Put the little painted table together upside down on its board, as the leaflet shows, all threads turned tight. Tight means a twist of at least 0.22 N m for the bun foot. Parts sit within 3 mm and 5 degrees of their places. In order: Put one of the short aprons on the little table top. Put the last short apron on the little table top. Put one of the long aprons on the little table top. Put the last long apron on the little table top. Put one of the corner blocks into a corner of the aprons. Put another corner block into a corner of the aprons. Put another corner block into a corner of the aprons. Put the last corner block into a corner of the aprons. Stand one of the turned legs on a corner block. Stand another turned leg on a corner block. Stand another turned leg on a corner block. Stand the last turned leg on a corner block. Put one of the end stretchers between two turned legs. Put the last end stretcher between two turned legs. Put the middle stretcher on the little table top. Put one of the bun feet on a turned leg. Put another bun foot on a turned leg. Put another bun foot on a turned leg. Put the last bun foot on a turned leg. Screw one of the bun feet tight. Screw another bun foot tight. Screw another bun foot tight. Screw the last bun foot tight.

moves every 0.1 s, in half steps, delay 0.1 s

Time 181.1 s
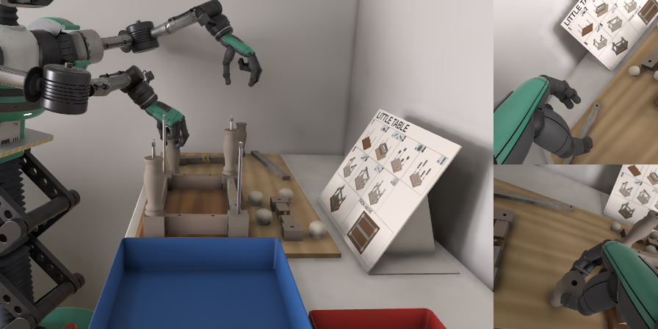C516 R449582596504597524599500484026t516523626i520566625m504563625r490540566l479539560e407534503 L498538604500600501403500525054t515488625i523419626m506419626r490460566l478461560e414510667

R534444429500504500500
R539446414500506500500
R539448412500506500500e489472437
R539448414500506500500e486470436
R540446415500506500500
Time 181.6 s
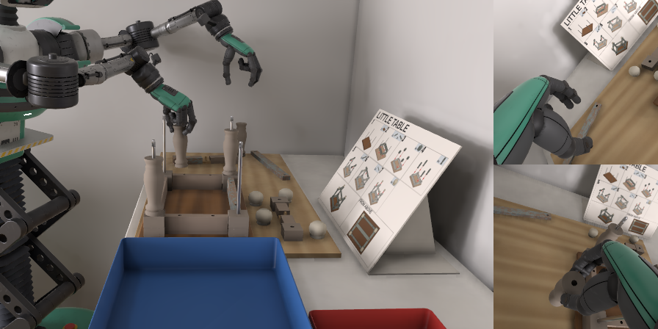C516 R457568578505597524598500480026t516523626i520565625m504563625r490540566l479539560e405528489 L498538603500600501403500526054t515488625i523419626m506419626r490460566l478461560e414510667

R540448415500506500500
R539446414500506500500
R539448412500506500500
R539448414498506501500
R539448414497506499500e480476465
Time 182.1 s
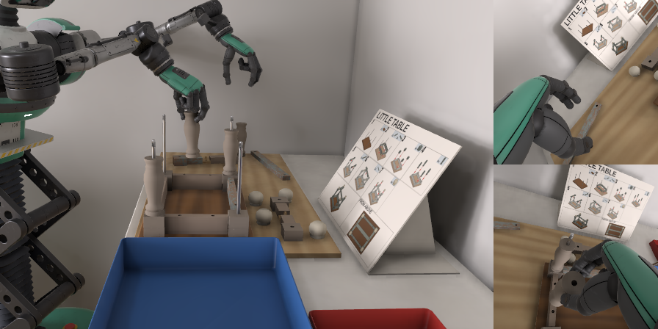C516 R468554555506597524597501475026t516523626i520565625m504563625r490540566l479539560e400523475 L498538604500600501403500525054t515488625i523419626m506419626r490460566l478461560e414511667

R540448415499506498500e478474466
R539448414500506500500
R539448414500508500500
R539448414499508498500
R539448414499506498500
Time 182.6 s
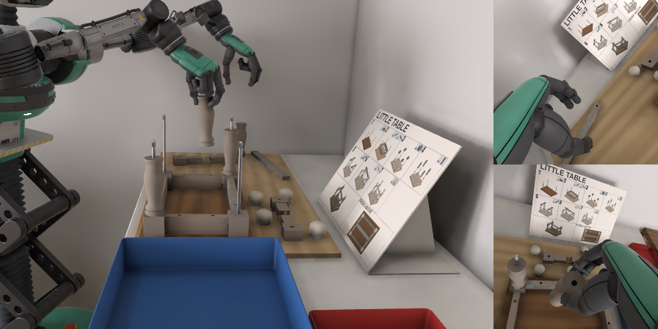C516 R479541532507597524595501469026t516523626i520565625m504563625r490540566l479539560e395517467 L498538604500600501403500525054t515488625i523419626m506419626r490460566l478461560e414510667

R539448414500506500500
R539448414500506500500
R538446414499506498500
R539448414499506498500
R539448414498508501500
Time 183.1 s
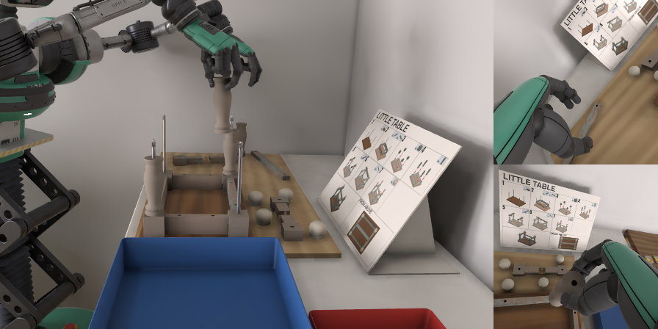C516 R489527509508597523593500464026t516523626i520565625m504563625r490540566l479539560e393512466 L498538604500600501403500525054t515488625i523419626m506419626r490460566l478461560e414510667

R538452416498508501500e506466522
R532478426499506498500e503480512
R526508442499504498500e505498506
R515530466e500512496
R506540489
